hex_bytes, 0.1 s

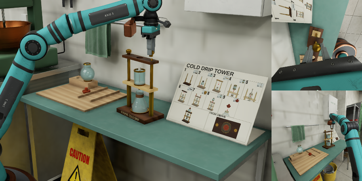R 70 345 1628, 0 100 0, -40 0 -92, 26. Camera 1466, 0 31 95, 100 0 0

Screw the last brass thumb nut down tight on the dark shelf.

8007FF800800800800FD5
